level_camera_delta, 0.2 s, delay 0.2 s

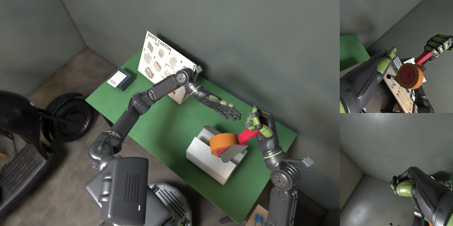R 184 627 317, -83 -39 41, 43 5 90, 0, tips 36 65 102, 20 42 64, 6 40 64, -10 37 61, -23 35 60. L 125 807 379, 6 9 -99, -95 -30 -9, 29, tips 56 -104 74, 27 -143 97, 4 -153 102, -18 -145 97, -40 -123 85. Base. Camera 1311, -6 89 46, 100 7 0

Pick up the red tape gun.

R503491506500511498500t497508495i501505492m500502495r500505487l499505485 L454537502548487495500t501500500i500500500m500500499r500500500l500501500 B500500500
